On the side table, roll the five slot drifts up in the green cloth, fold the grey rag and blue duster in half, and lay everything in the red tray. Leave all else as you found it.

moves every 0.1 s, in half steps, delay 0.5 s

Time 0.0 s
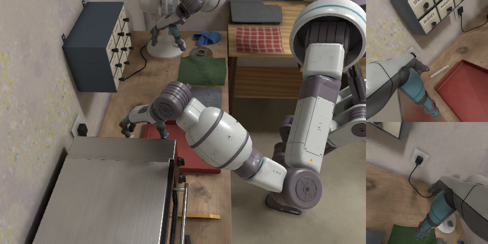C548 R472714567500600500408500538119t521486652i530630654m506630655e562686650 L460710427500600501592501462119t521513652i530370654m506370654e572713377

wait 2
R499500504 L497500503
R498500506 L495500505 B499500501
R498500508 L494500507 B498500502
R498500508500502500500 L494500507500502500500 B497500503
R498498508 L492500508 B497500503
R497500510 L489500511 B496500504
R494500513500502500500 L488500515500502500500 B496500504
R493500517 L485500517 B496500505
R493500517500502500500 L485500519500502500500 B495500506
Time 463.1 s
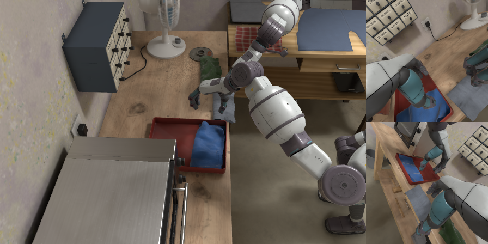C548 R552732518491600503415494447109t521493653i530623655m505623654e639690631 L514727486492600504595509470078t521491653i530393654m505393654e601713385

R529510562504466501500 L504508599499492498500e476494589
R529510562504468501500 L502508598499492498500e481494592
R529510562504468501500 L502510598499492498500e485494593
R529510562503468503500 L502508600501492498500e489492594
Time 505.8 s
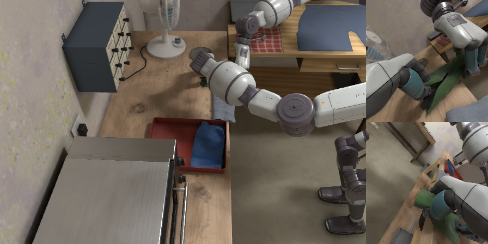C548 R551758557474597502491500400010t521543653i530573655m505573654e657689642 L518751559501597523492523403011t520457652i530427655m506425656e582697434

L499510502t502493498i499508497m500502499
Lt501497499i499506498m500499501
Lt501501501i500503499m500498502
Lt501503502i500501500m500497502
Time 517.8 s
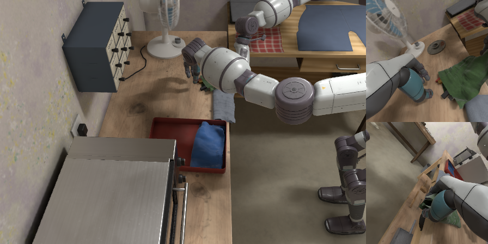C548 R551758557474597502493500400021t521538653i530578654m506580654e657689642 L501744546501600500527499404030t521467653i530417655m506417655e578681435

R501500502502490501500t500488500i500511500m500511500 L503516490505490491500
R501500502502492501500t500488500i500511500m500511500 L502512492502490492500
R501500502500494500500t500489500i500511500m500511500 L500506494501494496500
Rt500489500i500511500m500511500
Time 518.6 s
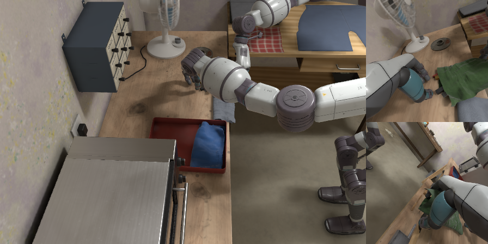C548 R552758558474597498508500400077t521509653i530607655m506607654e655690641 L502750543512599506542500409030t521467653i530417655m506417655e579685430

hold
L500504500
L500504500
L500506500
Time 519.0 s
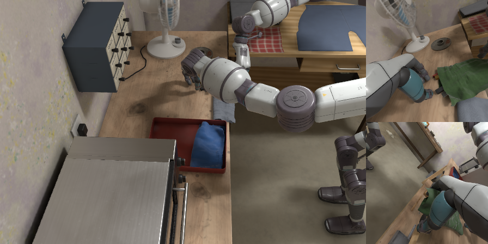C548 R552759558474597498508500400095t521500653i530616655m506616654e656690641 L502750543512599506542500409030t521467653i530417655m506417655e579685430

L500504500
L500506500
hold
L500506500
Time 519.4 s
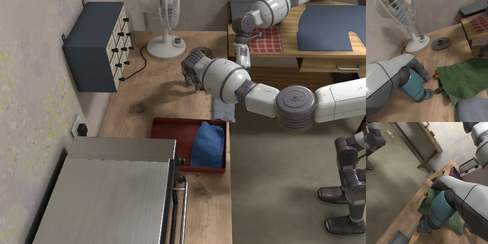C548 R552759558474597498508500400096t521499653i530616655m506616654e655690641 L502751543512599506542500409030t521467653i530417655m506417655e579685430

L500504500
L500506500
hold
hold
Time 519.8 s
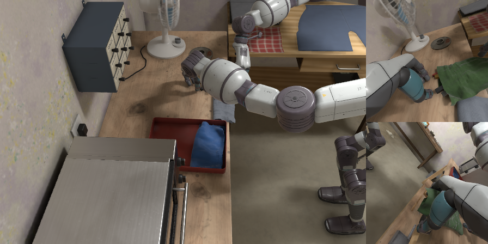C548 R552759558474597498508500400096t521499653i530616655m506616654e655690641 L502752543512599506542500409030t521467653i530417655m506417655e579686431

L500500500
hold
hold
hold
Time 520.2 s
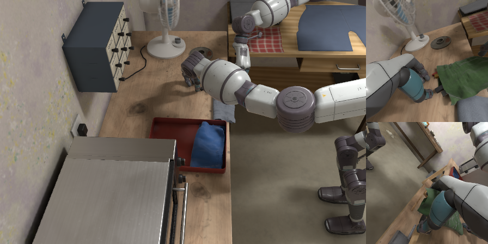C548 R552759558474597498508500400096t521499653i530616655m506616654e655690641 L502753543512599506542500409030t521467653i530417655m506417655e579686431

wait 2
L504500501500498500500
L508498502
L509498505
L509500505
L511500505
L511500505
L511500505
L511500505
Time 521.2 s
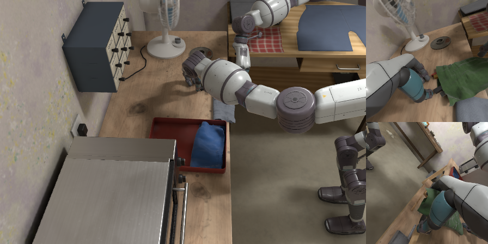C548 R552759558474597498508500400096t521499653i530616655m506616654e655690641 L503752543512599506542500409030t521467653i530417655m506417655e579686430

L511500505501500498500
L511500505
L511500507
L511500507
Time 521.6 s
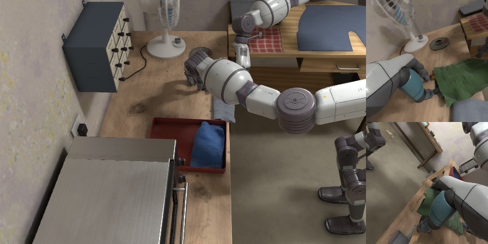C548 R552759558474597498508500400096t521499653i530616655m506616654e655690641 L505752544512599506542500409030t521467653i530417655m506417655e579686429

L511500505
L511500505
L511500505
L509500505
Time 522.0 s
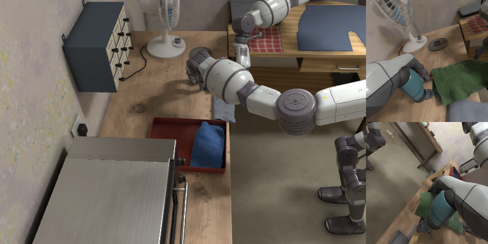C548 R552759558474597498508500400096t521499653i530616655m506616654e655690641 L507752545513599506542500409030t521467653i530417655m506417655e579687428

L507500504i501500500
L505500504
hold
hold
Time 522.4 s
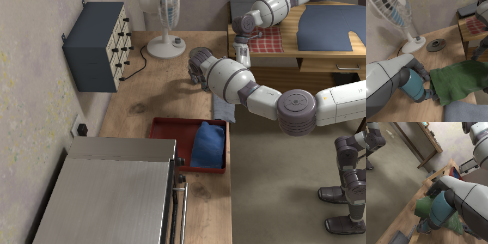C548 R552759558474597498508500400096t521499653i530616655m506616654e655690641 L510752546513599506542500409030t521467653i530417655m506417655e579687427

hold
hold
L499500498i499500500
L493500496
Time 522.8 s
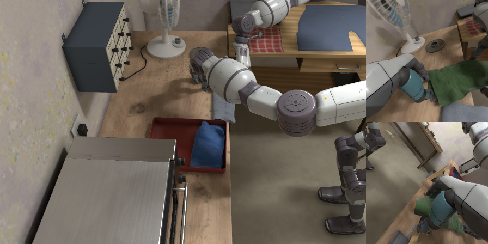C548 R552759558474597498508500400096t521499653i530616655m506616654e655690641 L511752547513599506542500409030t521467653i530417655m506417655e579687427

L489500493498500501500
L489500493
L491500494
L492500492
L494500492
L497500489
L499500487
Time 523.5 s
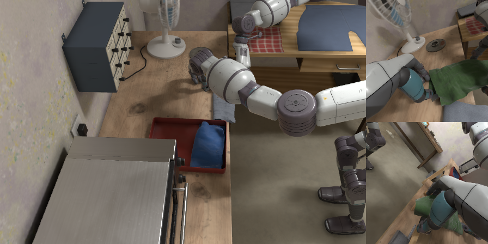C548 R552759558474597498508500400096t521499653i530616655m506616654e655690641 L509752546512599505542500409030t521467653i530417655m506417655e579687427

L499500487
L503500488
L506500491
L508500492e500494485
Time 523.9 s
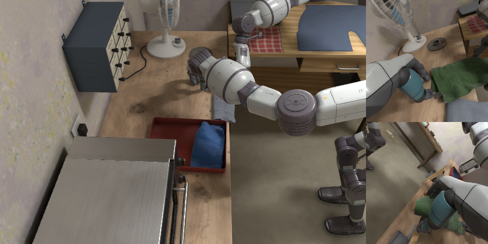C548 R552759558474597498508500400096t521499653i530616655m506616654e655690641 L508752544512599505542500409030t521467653i529417655m506417655e579687427

L511500499e499494489
L510500503e500498494
L511502505e501500496
L509500505
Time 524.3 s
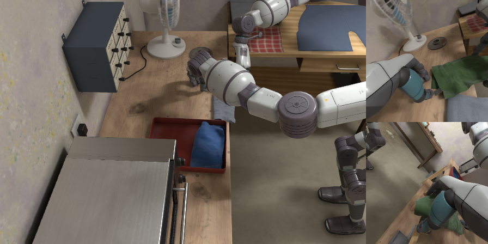C548 R552759558474597498508500400096t521499653i530616655m506616654e655690641 L508752542512599505543500409030t521467653i529417655m506417655e579687424

L511500505
L511500505
L511500505
L509500505
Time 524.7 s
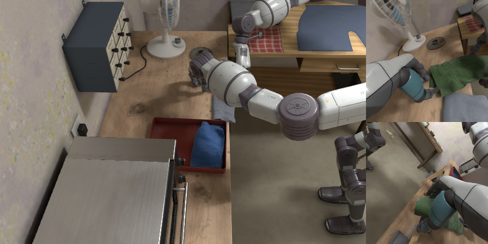C548 R552759558474597498508500400096t521499653i530616655m506616654e656690641 L510752541512599505542499409030t521467653i529417655m506417655e579686422

L508502502
L506500502
hold
hold
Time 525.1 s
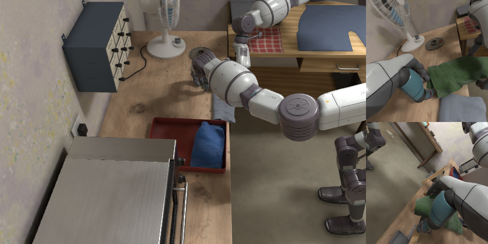C548 R552759558474597498508500400096t521499653i530616655m506616654e655690641 L512752542512599505543500409030t521467653i529417655m506417655e579686422

hold
L498500501
L494498500
L492494498502500501500
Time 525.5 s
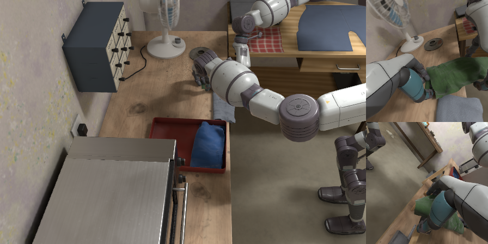C548 R552759558474597498508500400096t521499653i530616655m506616654e655690641 L514752543512599505542500409030t521467653i529417655m506417655e579686421

L490490497
L492486498
L495482503
hold
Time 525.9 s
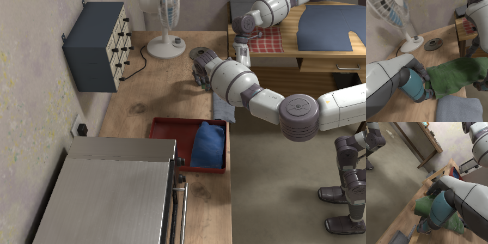C548 R552759558474597498508500400096t521499653i530616655m506616654e655690641 L513752543512599505542499409030t521467653i529417655m506417655e579686422

hold
L498500499
hold
hold
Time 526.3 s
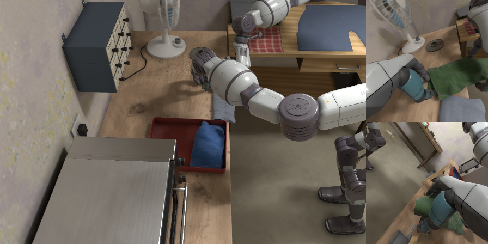C548 R552759558474597498508500400096t521499653i530616655m506616654e655690641 L512749543512599506542500409030t521467653i529417655m506417655e579685422

hold
L504490501t500504500i500496500m500496500
L505482504498502501500t500507500i500493500m500493500
L505478505497502503500t500510500i500490500m500490500
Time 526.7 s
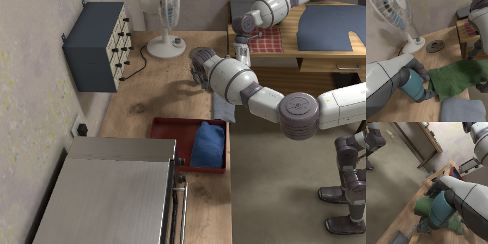C548 R552759558474597498508500400096t521499653i530616655m506616654e655690641 L512749543512599506542500409030t521467653i529417655m506417655e579685422

L508480508t500511500i500489500m500490500
L511482507499500502500t500511500i500489500m500489500
L512484508499500502500t500511500i500489500m500489500e498484493
L514488510499500502500t500511500i500489500m500489500e497484497
L517492513499500502500t500512500i500489500m500489500
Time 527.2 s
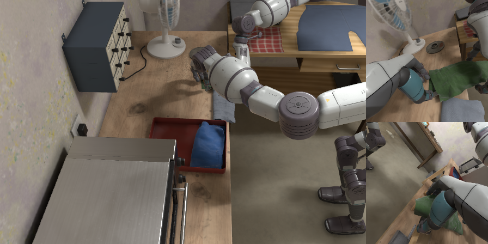C548 R552759558474597498508500400096t521499653i530616655m506616654e655690641 L512746544511599505542500409044t521474653i530410655m506410655e579683422

L517498513t500510500i500491500m500491500
L520500512499500502500
L520502512
L520502512498500501500
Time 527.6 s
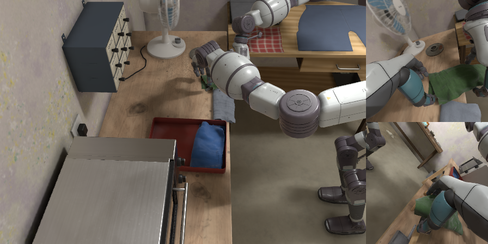C548 R552759558474597498508500400096t521499653i530616655m506616654e655690641 L515742545509599504542500409071t521487653i530396655m506396655e578680421

L520502512498500501500
L518502511
L516502509
L514502508499500502500
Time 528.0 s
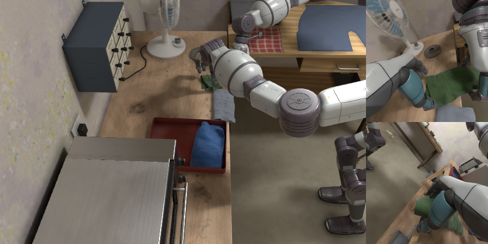C548 R552759558474597498508500400096t521499653i530616655m506616654e655690641 L518742548508600504542500409089t521497653i530387655m506387655e578680421

L511500505
L507500504
hold
hold
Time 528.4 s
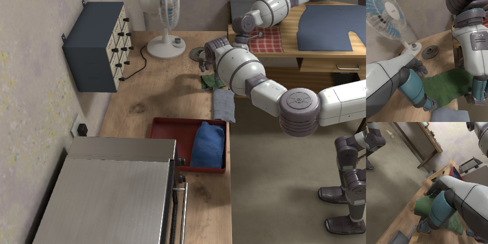C548 R552759558474597498508500400096t521499653i530616655m506616654e655690641 L523742550507600503542500409090t521497653i530387655m506387655e578680421

hold
hold
hold
L503506505499500502500t500503500i500497500m500496500
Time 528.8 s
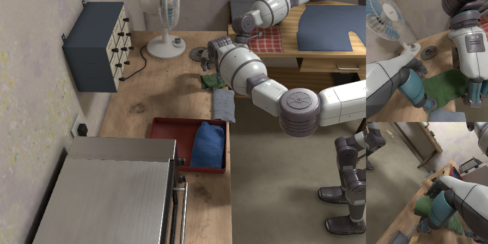C548 R552759558474597498508500400096t521499653i530616655m506616654e655690641 L524743551506600503542500409090t521497653i530387655m506387655e578679421

L506514508499500504500t500504500i500496500
L508524508497500503500
L506530508497500503500e500504506
L505528505
L502520501
L501510498
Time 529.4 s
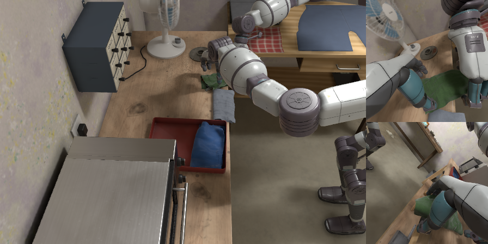C548 R552759558474597498508500400096t521499653i530616655m506616654e656690641 L525744552505600503542500409095t521500653i530384655m506384655e578680421

hold
hold
hold
L500502500
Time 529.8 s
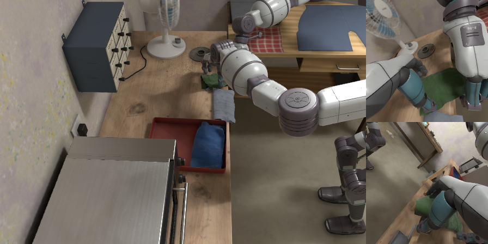C548 R552759558474597498508500400096t521499653i530616655m506616654e656690641 L526749553504600501542500409098t521501653i530383655m506383655e578681423

L500506500
L500508500
L500506500
L500506500
L500506500
L500506500
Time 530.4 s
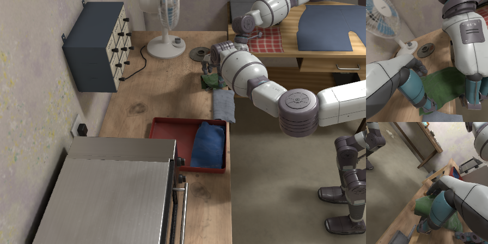C548 R552759558474597498508500400096t521499653i530616655m506616654e655690641 L526750553504600501542500409098t521501653i530383655m506383655e578682423

L500506500
L500508500
L500508500
L500500500
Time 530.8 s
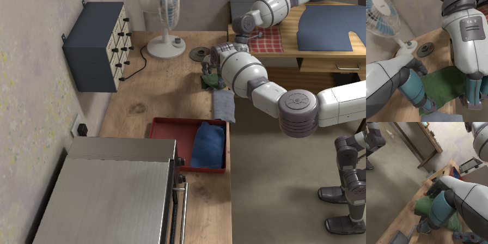C548 R552759558474597498508500400096t521499653i530616655m506616654e655690641 L526751553504600501542500409098t521501653i530383655m506383655e578683423

hold
hold
hold
hold
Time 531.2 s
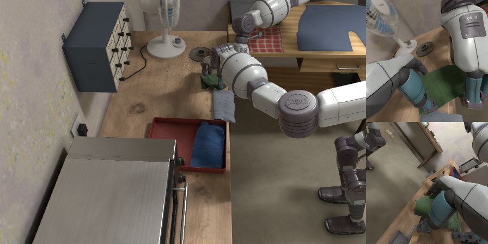C548 R552759558474597498508500400096t521499653i530616655m506616654e655690641 L526753553503600501542500409098t521501653i530383655m506384655e579684423

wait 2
Lt500496500i500503500m500504500
L501500498t500493500i500507500m500507500
Lt500490500i500509500m500510500
Lt500489500i500510500m500511500
Lt500489500i500511500m500511500
Lt500489500i500511500m500511500
Lt500490500i500511500m500511500
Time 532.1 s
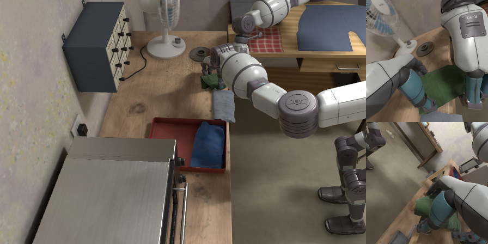C548 R552759558474597498508500400096t521499653i530616655m506616654e655690641 L526753553504600501542500409094t521499653i530385655m506385655e579683423

Lt500491500i500511500m500511500
Lt500502500i500505500m500506500
Lt500499500i500502500m500502499
Lt500493499i500504499m500503498
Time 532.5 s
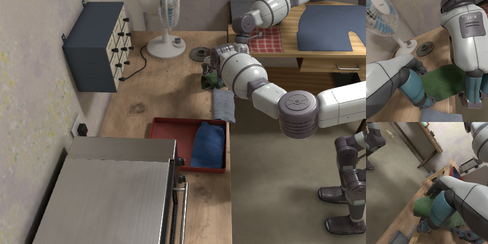C548 R552759558474597498508500400096t521499653i530616655m506616654e655690641 L526752552504600501542500409065t521485653i530400655m506400655e579683423

Lt501489499i500506499m500504499
Lt501488499i500507499
hold
hold
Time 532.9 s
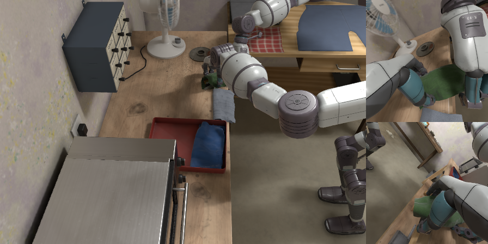C548 R552759558474597498508500400096t521499653i530616655m506616654e655690641 L526752552504600501542500409061t521486654i530405655m506405655e579683423

Lt500489499i500507499m500505499
hold
hold
hold
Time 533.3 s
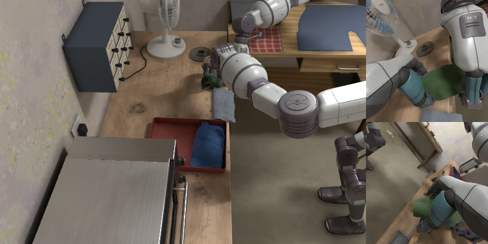C548 R552759558474597498508500400096t521499653i530616655m506616654e655690641 L526752552504600501542500409059t521484653i530405655m505405655e579683423

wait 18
L501502502502504501500
L501502504502510501500
L501502504500514500500i500507499
L502502507500516500500
L502502509500520500500
L503502511500524500500
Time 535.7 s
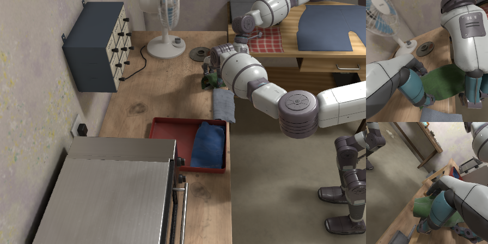C548 R552759558474597498508500400096t521499653i530616655m506616654e655690641 L526752552504600501542500409059t521484653i530405655m505406655e579684423

L503502511500524500500
L504502509500522500500
L502502509500522500500
L502502509502522501500
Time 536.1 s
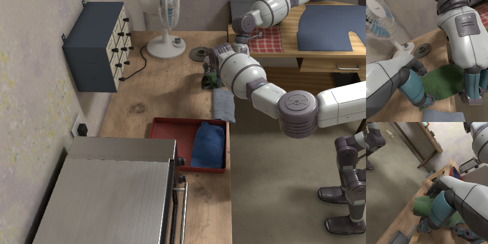C548 R552759558474597498508500400096t521499653i530616655m506616654e655690641 L526752553503600501532500405059t521484653i530405655m505406655e579685425

L502502509502518501500
L501502504500514500500
L501502504500510500500
L501502504500506500500
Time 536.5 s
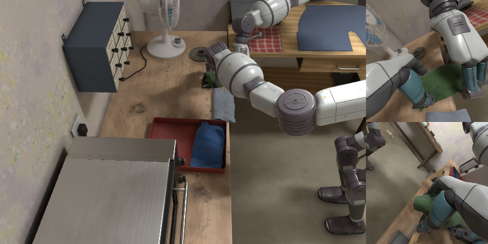C548 R552759558474597498508500400096t521499653i530616655m506616654e655690641 L527752555503600500516500401059t521484653i530405655m505406655e579687429

hold
hold
R499500498t500502500i500499500m500499500
R497500495500498500500t500505500i500496500m500495500
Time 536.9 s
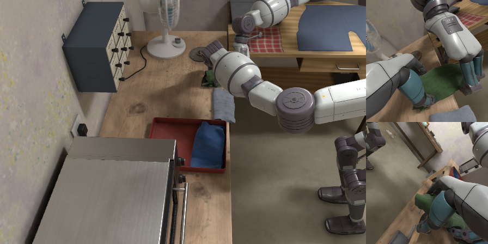C548 R552758558474597498508500400096t521499653i530616655m506616654e655690641 L527752556503600500504500400059t521484653i530405655m505406655e580688432

R495500495500496500500t500509500i500492500m500492500
R496500493501496498500t500510500i500490500m500490500
R496498493501496498500t500511500i500489500m500489500
R494498492501496498500t500511500i500489500m500489500
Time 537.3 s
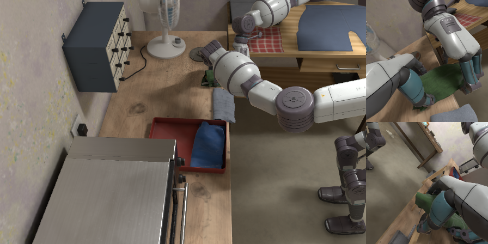C548 R552759558474597498508500400095t521500653i530615655m506616654e655690641 L527752557503600500502500400059t521485653i530406655m505406655e580689433

R493500494501496498500t500511500i500489500m500489500
R495500496t500510500i500489500m500489500
R494500498498498499500t500509500i500489500m500489500
R494498500498498499500t500509500i500489500m500488500
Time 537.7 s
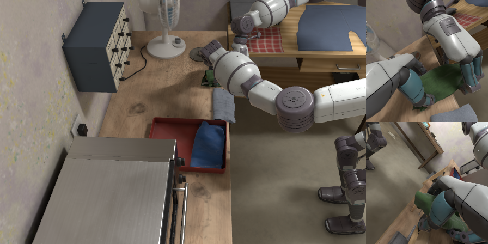C548 R551758556475597498511500401073t521511653i530604655m506605654e653690640 L527752557503600500502500400059t521485653i530406655m505406655e580689433

Rt500509500i500489500m499487500
R498498501t500510500i500489500m499500499
Rt500498500i500494500
Ri500494499 Lm501504499
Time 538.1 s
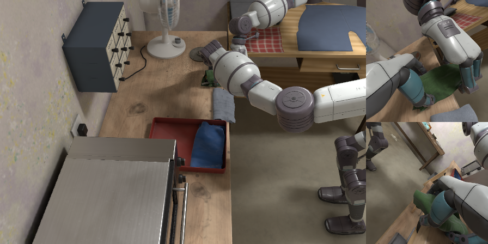C548 R550758555476597497513500401048t521523653i530590655m506593655e651691639 L527752557503600500502500400058t521484653i530405655m505406655e580688433

Rt500503499i500498499m500495499 Lt501488499
Rt500509499i500497499m500493499
Rt501513498i500497499m500492499
R500498500500500500500i499496499
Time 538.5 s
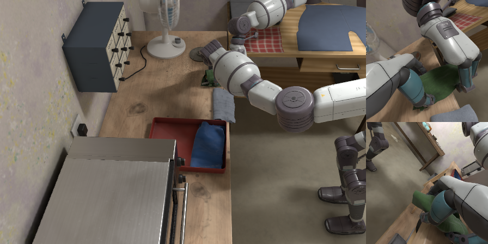C548 R550758555476597497514500401035t522529654i530578655m505591655e651691638 L527752557503600500502500400059t521484653i530405655m505406655e580688433

R500498500
Rt500508498
hold
hold
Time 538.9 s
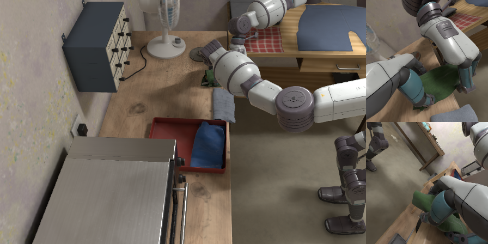C548 R550758555476597497514500401031t522530653i530574654m505590655e651691638 L527752557503600500502500400058t521484653i530405655m506406655e580688433

Rt500507499
hold
Rm500494498
Rt500508499i500498500
hold
Rm500493499
hold
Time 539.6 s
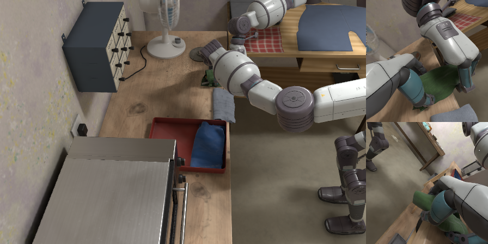C548 R550758555476597497514500401027t522533653i529572653m505589655e651691638 L527752557503600500502500400058t521484653i530405655m506406655e580688433

Ri500497499
Rt500509498
Rm500493498
hold
hold
hold
R500496500
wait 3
L500500500500500500500
hold
hold
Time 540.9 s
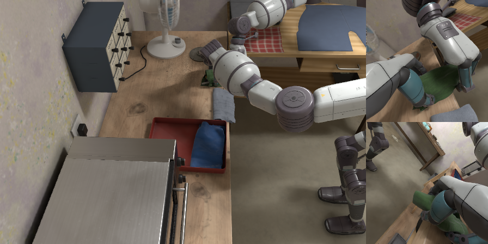C548 R550758555476597497514500401026t522533653i529572654m505588655e651691638 L527752557503600500502500400058t521484653i530405655m506406655e580688433

hold
L500500500500500500500
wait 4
L500500500
hold
